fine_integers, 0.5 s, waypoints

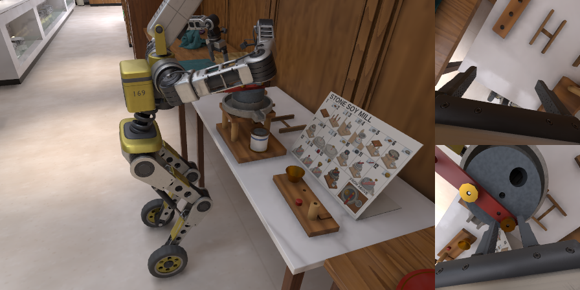R 426 -108 284, 0 0 -100, 57 82 0, 36. L 385 301 252, 24 9 -97, 34 -94 0, 110. Base. Camera -108 -1144 697, 27 80 -54, 95 -31 1
42601,-10845,28388,-9351,-29975,-43,3638,38526,30139,25206,-30253,-5323,-3943,10970,0,0,0

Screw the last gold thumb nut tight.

42562,-10883,28380,-4893,-31018,-10,37,38504,30155,25218,-30253,-5325,-3937,10970,-12,5,3
